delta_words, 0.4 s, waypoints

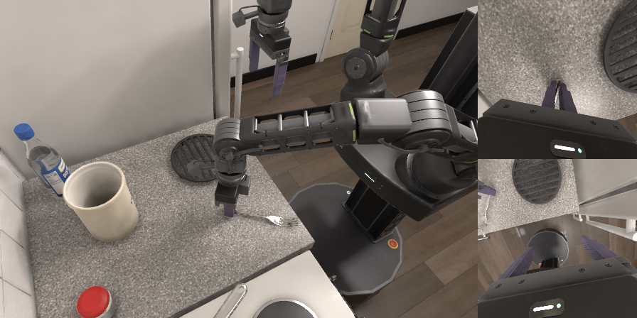R 90 515 699, 0 100 0, -46 0 89, 110. L 6 710 408, 1 100 -1, 21 1 98, 11. Camera 722, 3 78 63, 100 -4 0

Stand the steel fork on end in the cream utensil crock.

R right 0 tipaway 0 L left 41 up 134 near 6 tipaway 2 ccw 2 tipleft 26 close 11
